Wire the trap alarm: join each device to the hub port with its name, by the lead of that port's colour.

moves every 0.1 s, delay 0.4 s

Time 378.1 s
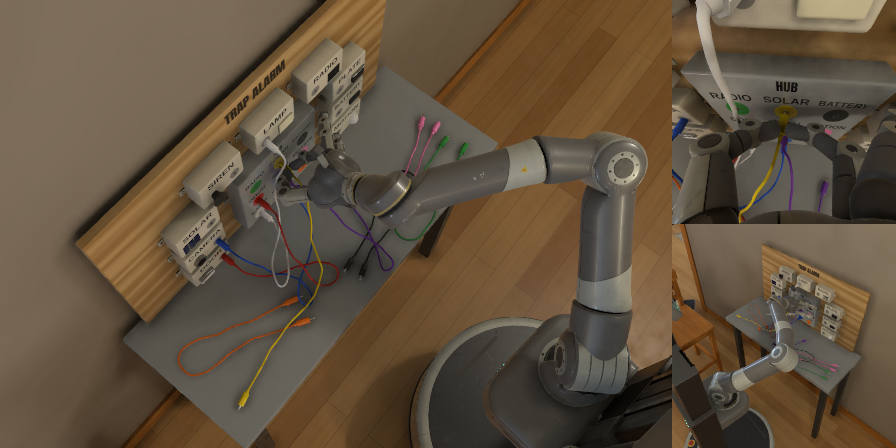C567 R486815412430553548558503581005t500483660i530626655m500511660r470626655e631775397

hold
R498500503
hold
hold
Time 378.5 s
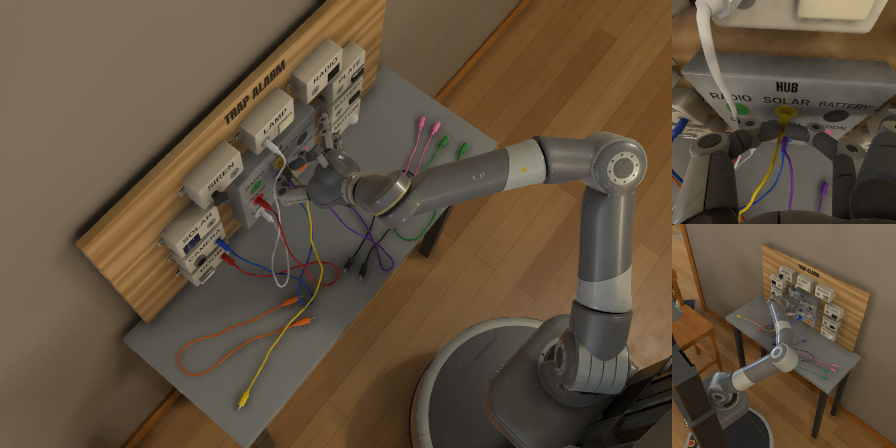C567 R486815412430553548558503581005t500483660i530626655m500511660r470626655e631775397

R499500503t500495498i500498501m500509500r500499502
R500500502t500491499m500513500
R500500501t500490498m500515500
R501500499t500494499m500507501
Rt500499499m500500501
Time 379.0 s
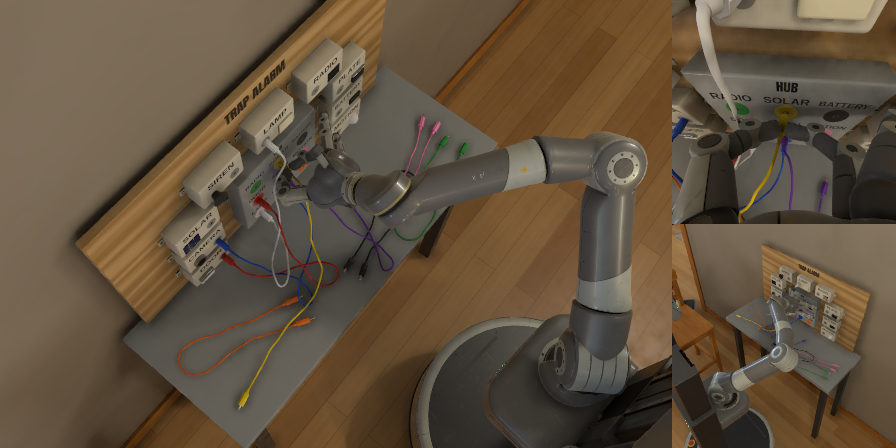C567 R486815412430553548558503581005t500483660i530626656m500511660r470626655e631775397

R501500499
R504501497502501501500m500498500e502500500
R507503495504502503500
R506508495507503506500
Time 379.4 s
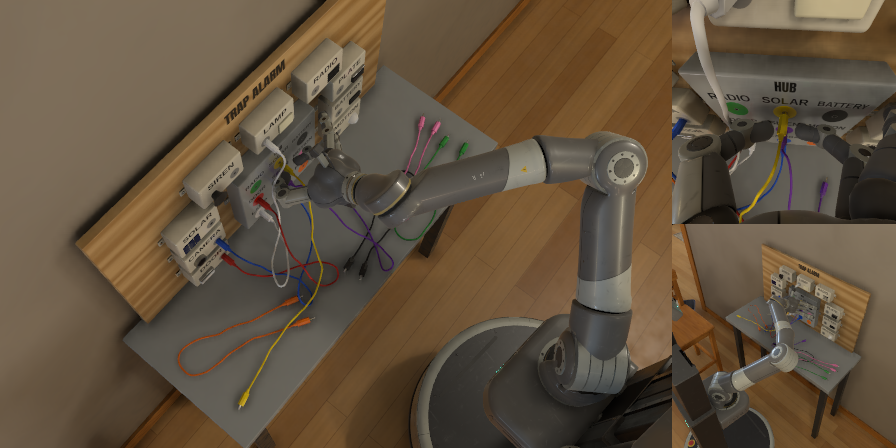C567 R486815413430553548558503581025t500475658i530624657m500524660r470624658e631775397

R504510495510504508500
R502506496507503506500t500501500
hold
R500500500
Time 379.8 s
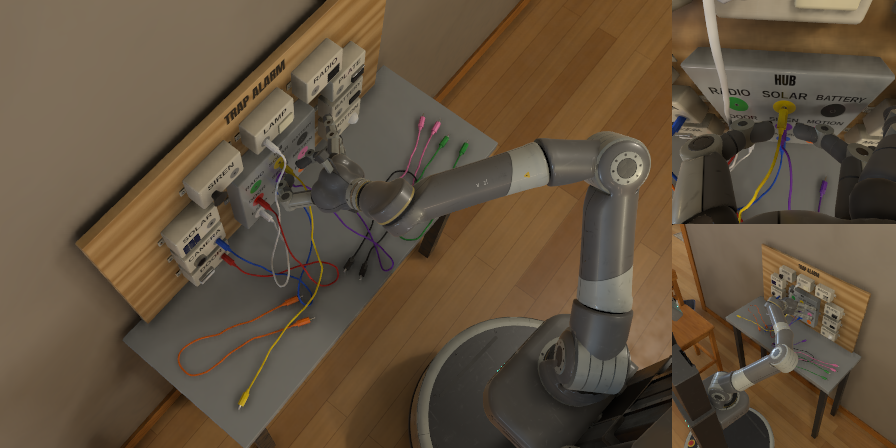C567 R488816412430548552560502580022t500476658i530624656m500522660r470624658e633774397

hold
hold
hold
R501500499t500504500m500495500
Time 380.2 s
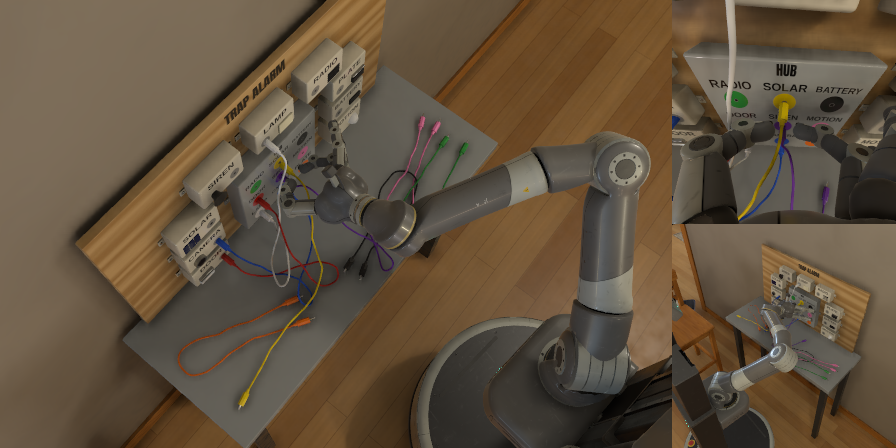C567 R489818411428539558563500578022t500477658i530624656m500522660r470624658e632774396

R501500498
R500500498t500504500m500495500
Rt500504500m500495500
Rm500495500
Rt500503500m500495500
Rt500504500m500495500
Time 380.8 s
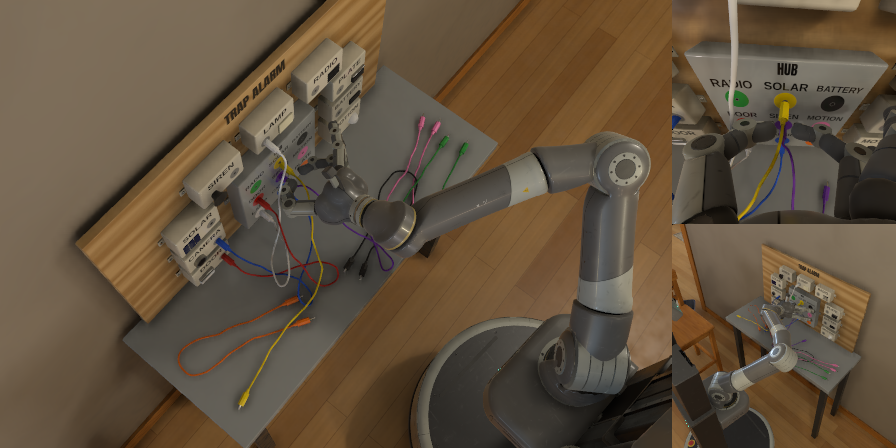C567 R489818410428539558563500578016t500479658i530624656m500518660r470624658e632774396

Rt500504500m500495500
R499500502t500504500m500495500
R497500503t500505500m500494500
R495499506m500500499
